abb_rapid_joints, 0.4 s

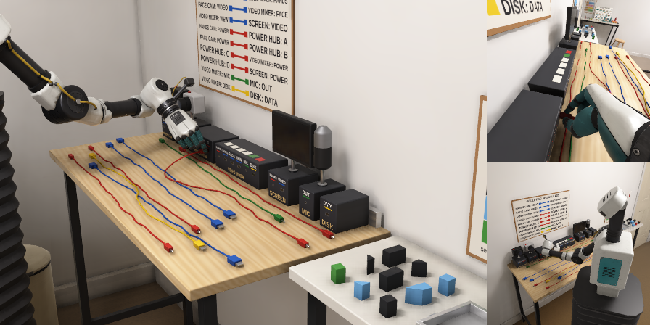R joints 30 17 53 -31 -86 137, 486 -537 46, 35 -33 -88, -69 -73 0, 0, tips 12 38 123, 16 58 125, 7 45 63, -11 43 56, -22 42 51. Torso joints 415. Base. Camera -1142 -1429 600, 86 40 -31, 41 -91 -3
MoveAbsJ [30.0,17.5,52.7,-30.7,-86.0,137.1], vmax, fine, tool0;
g_MoveTo 0.0;
Set_thumb [12.4,37.7,122.7];
Set_index [15.8,57.7,125.2];
Set_middle [6.7,44.6,62.9];
Set_ring [-10.6,43.2,56.0];
Set_little [-22.0,41.8,51.3];
Set_torso [414.6];
Set_base [0.0,0.0,0.0];

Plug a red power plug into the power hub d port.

MoveAbsJ [30.4,17.6,51.9,-30.7,-85.0,137.3], vmax, fine, tool0;
Set_thumb [16.0,46.9,119.6];
Set_index [17.8,46.8,121.3];
Set_middle [6.6,44.6,63.6];
Set_ring [-10.8,43.4,55.6];
Set_little [-21.5,41.2,52.1];
Set_base [0.2,0.0,0.0];
